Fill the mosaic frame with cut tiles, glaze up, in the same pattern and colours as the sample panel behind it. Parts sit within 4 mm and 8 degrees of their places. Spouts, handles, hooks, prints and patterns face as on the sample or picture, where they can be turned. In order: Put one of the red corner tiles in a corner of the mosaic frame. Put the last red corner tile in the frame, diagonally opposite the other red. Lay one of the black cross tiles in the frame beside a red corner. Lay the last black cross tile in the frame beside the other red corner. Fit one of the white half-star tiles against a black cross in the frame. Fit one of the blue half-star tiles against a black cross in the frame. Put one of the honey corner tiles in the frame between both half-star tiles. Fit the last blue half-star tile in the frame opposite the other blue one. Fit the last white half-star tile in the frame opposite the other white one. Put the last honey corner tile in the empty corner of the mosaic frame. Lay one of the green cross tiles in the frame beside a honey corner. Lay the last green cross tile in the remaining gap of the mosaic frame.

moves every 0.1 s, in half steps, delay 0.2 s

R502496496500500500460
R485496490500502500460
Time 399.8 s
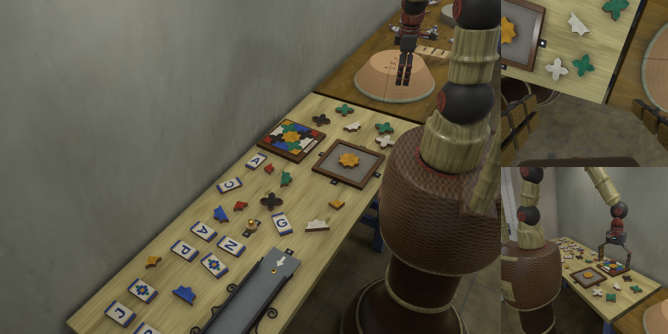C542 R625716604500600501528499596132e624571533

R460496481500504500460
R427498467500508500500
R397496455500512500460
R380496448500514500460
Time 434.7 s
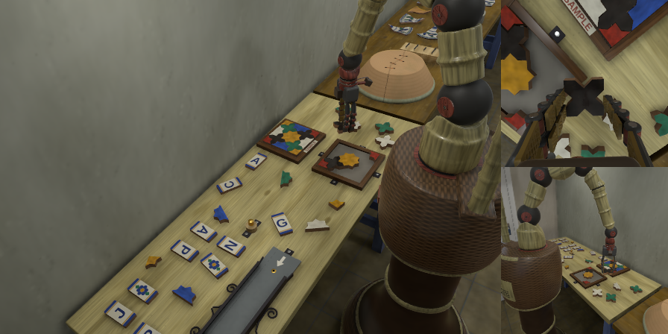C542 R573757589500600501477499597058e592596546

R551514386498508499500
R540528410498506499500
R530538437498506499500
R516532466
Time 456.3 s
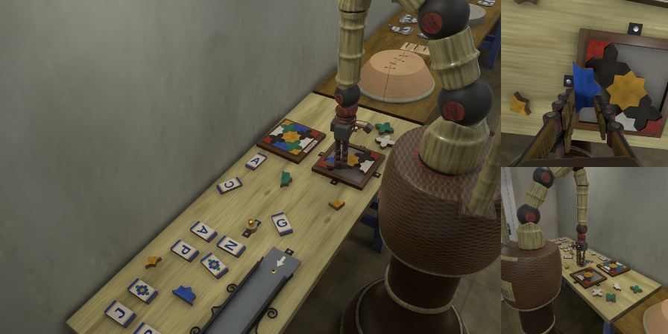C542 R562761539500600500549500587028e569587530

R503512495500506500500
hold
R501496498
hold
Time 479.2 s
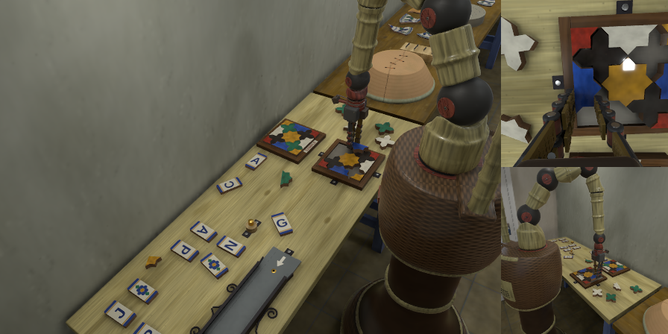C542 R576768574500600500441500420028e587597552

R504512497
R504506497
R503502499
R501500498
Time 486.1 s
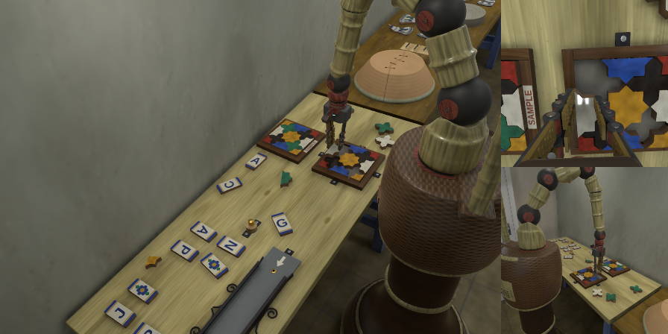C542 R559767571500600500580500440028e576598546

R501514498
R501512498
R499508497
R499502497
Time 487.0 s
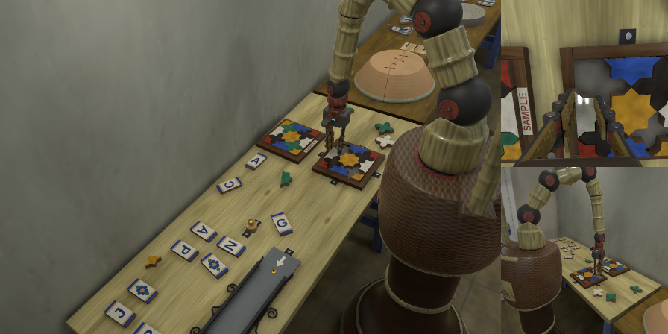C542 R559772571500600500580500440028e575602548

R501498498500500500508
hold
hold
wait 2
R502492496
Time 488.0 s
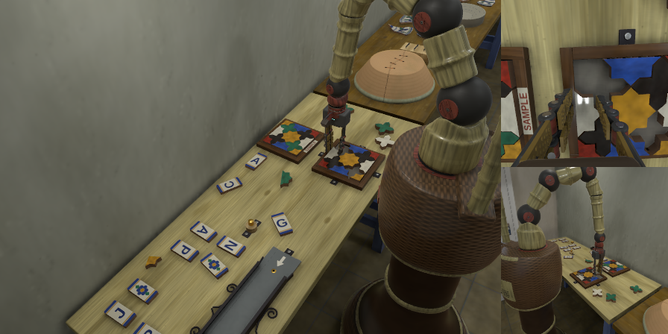C542 R559771571501600500580500440036e575601548

R501436498
R501450498
R500468500
R501484498
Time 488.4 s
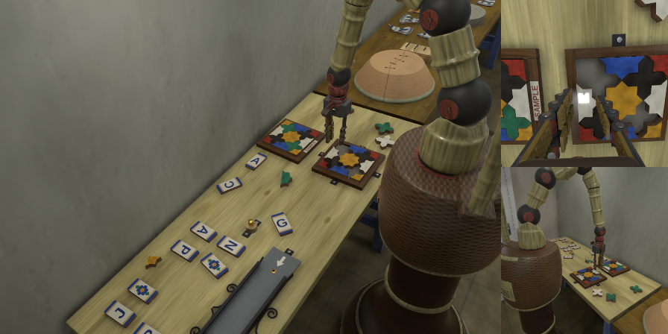C542 R559759571500600500580500440036e579591542

hold
hold
hold
hold
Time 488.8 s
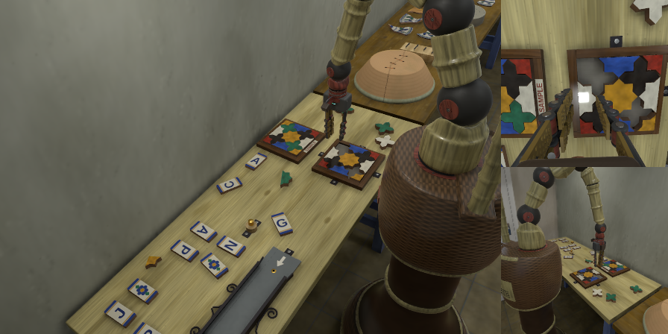C542 R559755572500600500580500440036e580588540

R502496496
R503496495
hold
hold
hold
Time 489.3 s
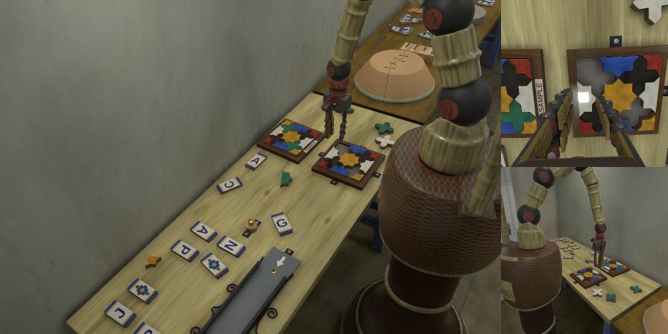C542 R559755571501600500580500440036e580588539

B501504500
B504514500
B508529500
B511542500
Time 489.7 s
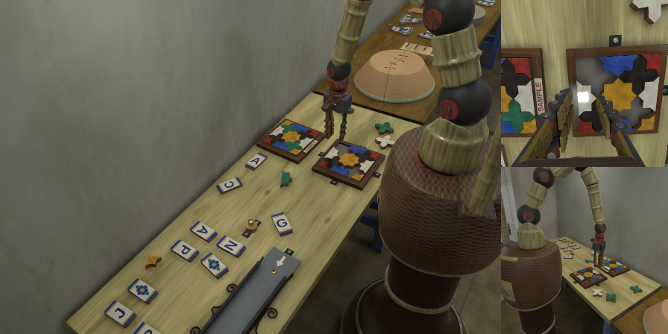C542 R559755571500600500580499440036e580588539

B514551499
B515555499
B515555500
B513548500
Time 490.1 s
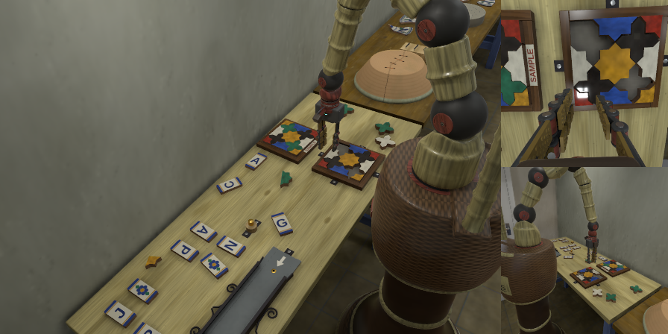C542 R548754553501600500580500440036e571588524

B510537500
B506523500
R506498506499500502500
hold
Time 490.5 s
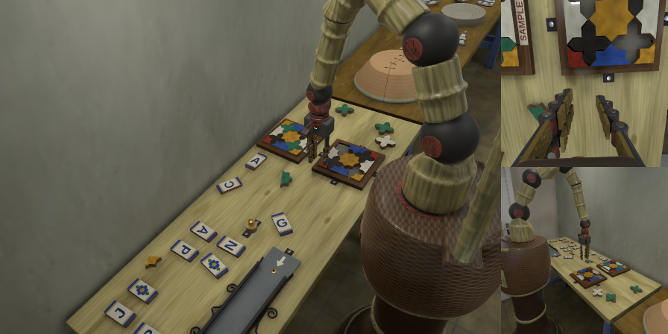C542 R538754537501600500580500440036e561588507

hold
hold
hold
hold
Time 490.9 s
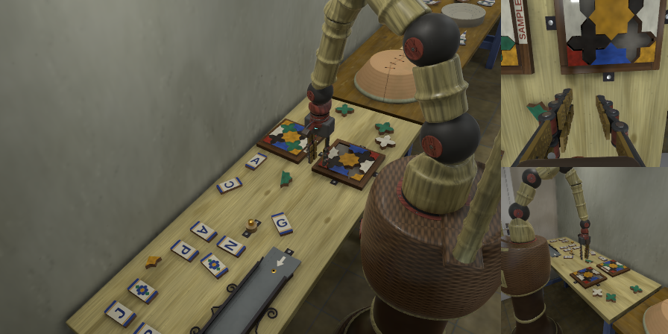C542 R539755537500600500580500440036e560588505

hold
hold
hold
hold
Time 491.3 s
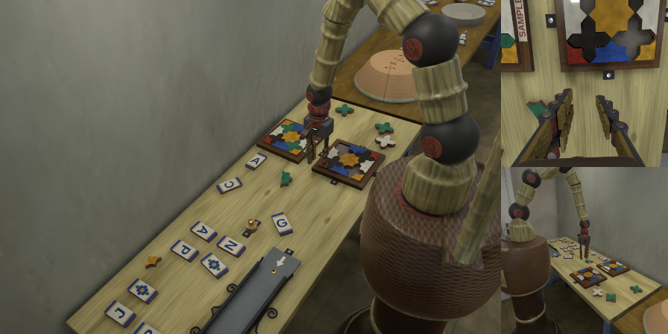C542 R538754537500600500580500440036e559588505

R477496483500502500523
R452496467
R421496448500504500500
R402498438500506500500
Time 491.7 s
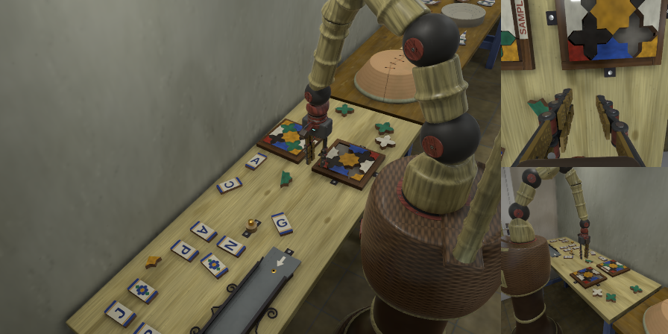C542 R535754535500600500580500439036e558588504

R393498433500506500500
R391496432502506501500
R393496433501506503500
R393498433499506502500
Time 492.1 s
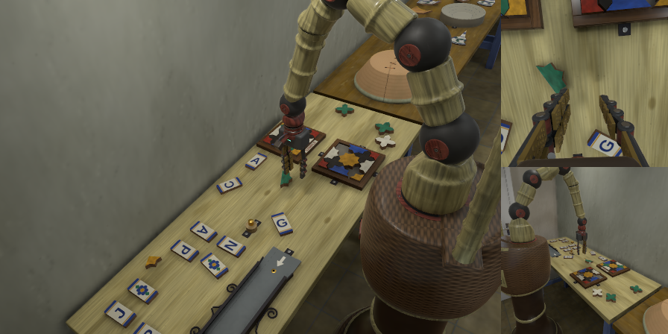C542 R514755522501600500577499437050e546589495

R393498433499506502500
R389496433499506502500
R390496431499506502500
R391496432498506504500
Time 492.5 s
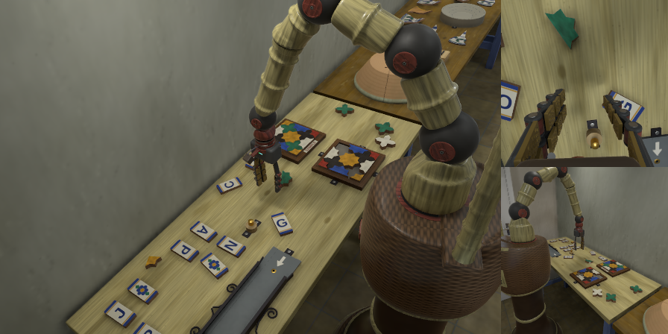C542 R490755508501600501574500433059e533592484

R390496434498506504500
R392498435499506502500
R392498435499506502500
R390496434499506502500
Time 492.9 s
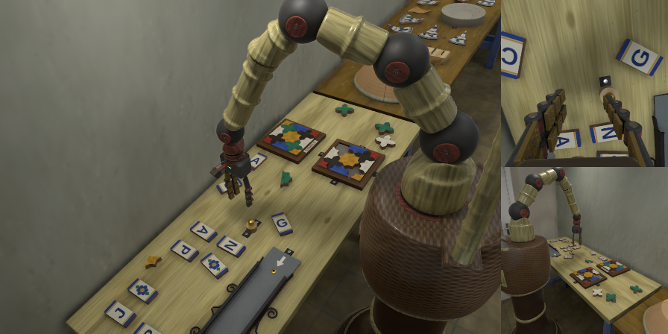C542 R466754494501600501571500430059e522597474

R392496435499506502500
R392498435499506502500
R391498436498506504500
R391498436498506504500
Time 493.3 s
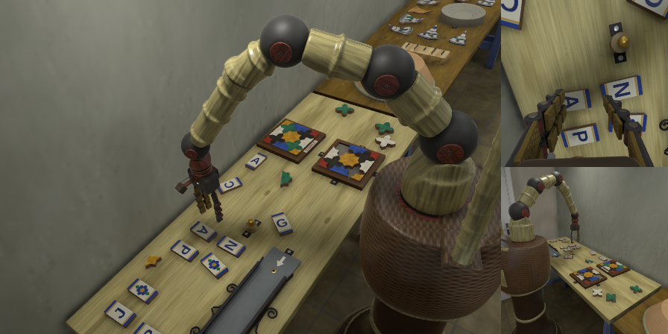C542 R443755479501600501568500427059e511606464

R393498437499506502500
R394502436499506502500
R396516437501506503500
R402530442501506503500
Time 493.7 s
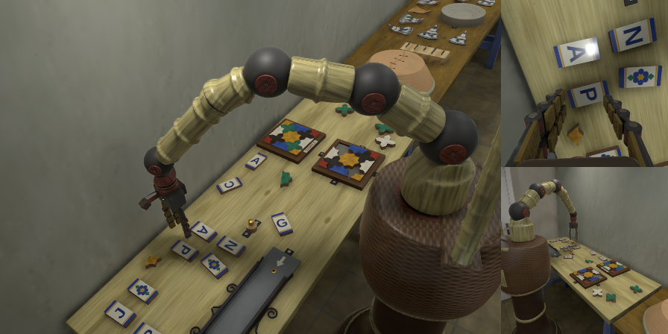C542 R419755465501600500565499424059e502618455

R426544455498506504500
R452548472498504504500
R478536486
R495520497
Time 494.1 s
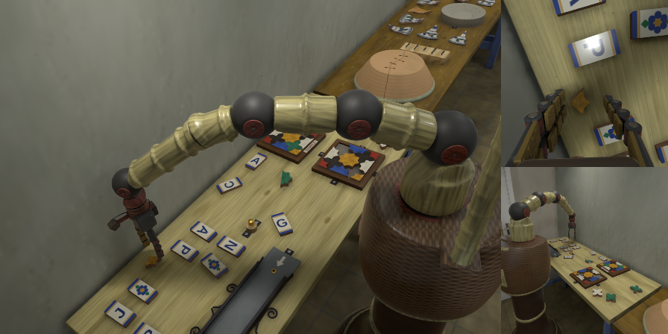C542 R399763453501600500561499421059e493641448

R503506504
hold
hold
hold
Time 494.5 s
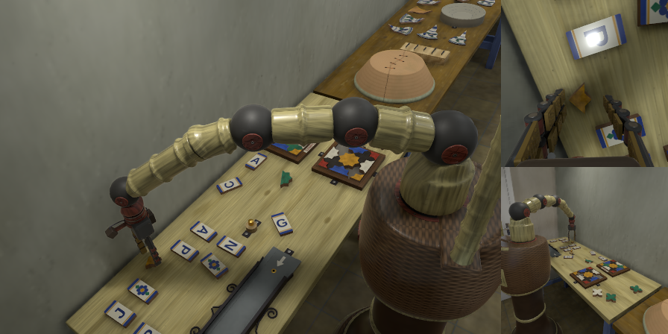C542 R397767452501600500561500421059e491649447

hold
hold
R504494505
hold
R504494505
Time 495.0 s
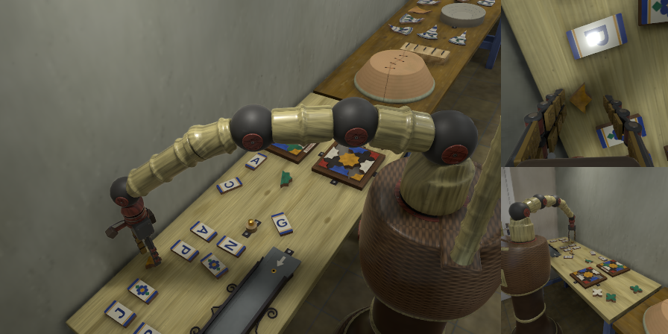C542 R397768452500600500561500421059e491649447

hold
hold
R503508504500502500500
R501520507
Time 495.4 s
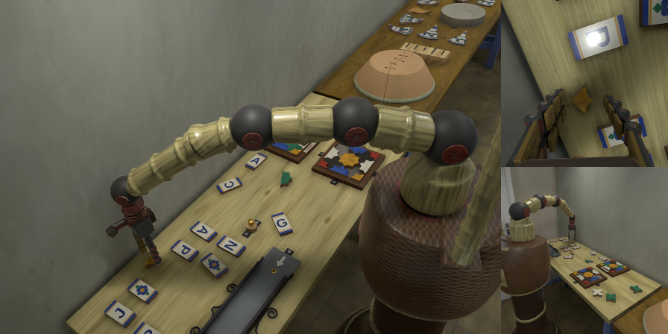C542 R397767453500600500561500421059e491649447

R501526507
R502522505
R504514502
R506506501501502503477
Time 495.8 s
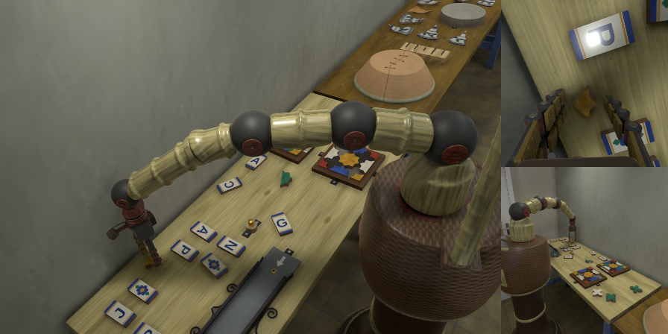C542 R396772454501600500560500420059e490654448

hold
R504494500500500500500
hold
hold
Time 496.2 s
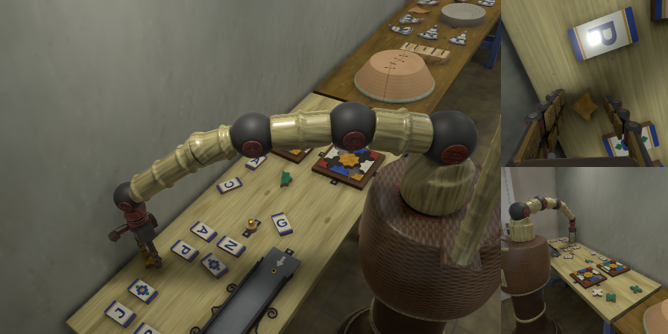C542 R396774454500600500560500420059e490655448

hold
R505496503
hold
hold
